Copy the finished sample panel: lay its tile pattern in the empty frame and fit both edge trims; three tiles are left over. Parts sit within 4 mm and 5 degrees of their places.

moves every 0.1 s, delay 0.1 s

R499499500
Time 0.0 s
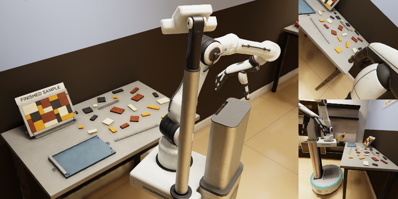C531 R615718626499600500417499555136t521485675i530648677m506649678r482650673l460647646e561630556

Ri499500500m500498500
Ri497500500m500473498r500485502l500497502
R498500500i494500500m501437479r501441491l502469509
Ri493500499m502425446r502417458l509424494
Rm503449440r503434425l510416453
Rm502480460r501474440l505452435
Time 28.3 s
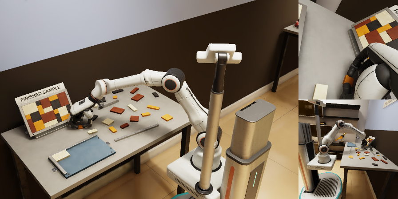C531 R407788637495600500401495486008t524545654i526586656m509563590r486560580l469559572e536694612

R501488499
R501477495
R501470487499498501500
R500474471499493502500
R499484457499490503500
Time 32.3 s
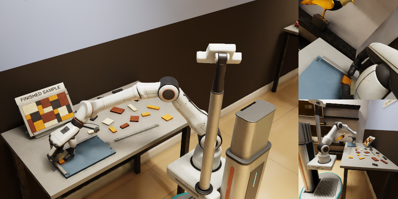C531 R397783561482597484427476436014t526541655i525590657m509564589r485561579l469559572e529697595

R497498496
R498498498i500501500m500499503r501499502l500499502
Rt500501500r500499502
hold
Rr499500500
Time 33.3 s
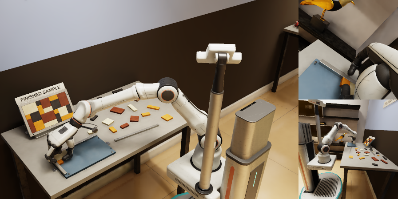C531 R395781559482597484427476436015t526541655i525591657m509563592r486560581l468558574e528698594

R514478530500506499500i499502500m500500508r501496505l501498508
R519484541501507499500m500500508r500498508
R521492548501508499500t499500500m500500506l500500505
R522496549501509498500m500500503r500501505
R523496551501509498500m500500502r500500503l501500502
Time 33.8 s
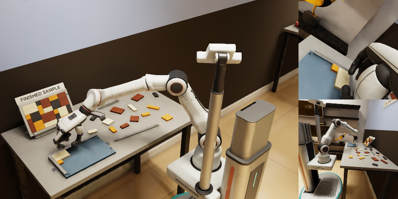C531 R404773579481597487419477446018t524539655i524594657m509562603r486557591l469556583e539690598

R522496550501509498500m500500502
R521497549502509498500r500500502
R522498550502509497500r500500501
R522497550501509497500
R522497551501509498500
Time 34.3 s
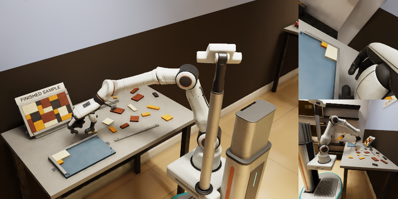C531 R417771606481598491410480461018t524539655i524594657m509562605r486557594l470556584e551684603

R522498551502509498500
R522499550502509497500
R522498551501509498500
R522499550501509498500
R522499550502509498500
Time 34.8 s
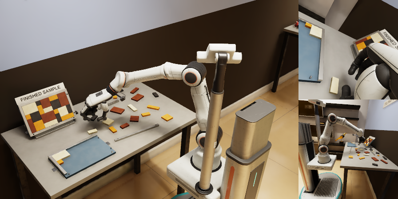C531 R430770634483598495404482477017t524539655i524594657m509562605r486557594l470556584e560681606

R521499549501509497500
R521499550501510497500
R521500551501510498500
R522501551501509498500
R522502551501509498500
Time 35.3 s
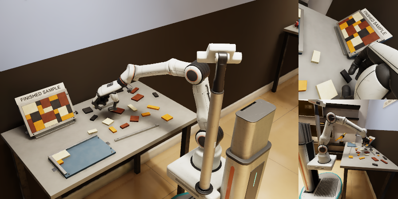C531 R442770661485599498401485495017t524539655i524594657m509562605r486557594l470556584e564681610

R522502549501509498500
R522503550501509498500
R521503550501509498500
R521505550501509498500
R521505549501509498500
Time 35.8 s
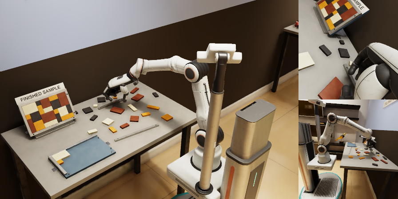C531 R455772689488599500401488511017t524539655i524594657m509562605r486557594l470556584e564682616

R521505549501510498500
R521506549501510498500
R520507549501509499500
R521507549501509499500
R521507550501509498500
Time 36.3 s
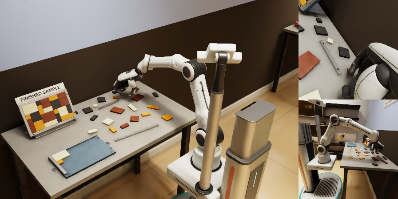C531 R467776716491600501405491529017t524539655i524594657m509562605r486557594l470556584e563686627

R520508549501509498500
R520508548501509499500
R520508545501509499500
R516506538501507499500
R511505527501505499500
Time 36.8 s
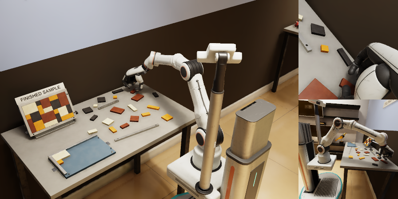C531 R479781742495600501410495544017t524539655i524594657m509562605r486557594l470556584e561693640

R506502514
hold
R500498499
hold
hold
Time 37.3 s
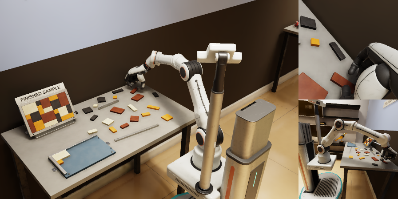C531 R482782747495600502412495547017t524539655i524594657m509562605r486557594l470556584e561696644

hold
R500499499
hold
R500499499
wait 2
R499504498500501500500
R498509497
R499511497500501500500
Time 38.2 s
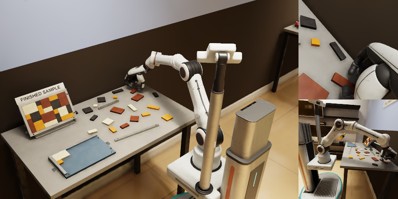C531 R481784747496600502412495548017t524539655i524594657m509562605r486557594l470556584e561696644

R500508498t500503500i500497500
R500505499t501505500i501495500
R500503499t500504500i501495500
Rt500503500i501494500
Rt499497500i500495500
